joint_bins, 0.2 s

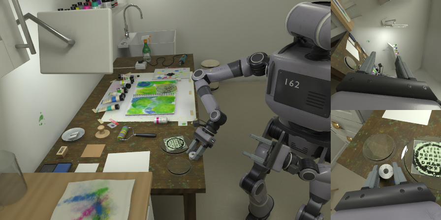R joints 56 59 -86 117 -163 68 87, 486 -289 782, 69 -14 -71, -18 -98 1, 38. L joints 37 31 -63 104 -136 -15 56, 465 -25 972, 46 -82 33, -64 -4 77, 56. Torso joints 322. Camera 1115 326 1547, -54 -67 -51, -75 66 -8

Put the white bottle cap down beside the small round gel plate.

128 128 128 128 128 128 128 147 128 128 128 128 128 128 128 153 128
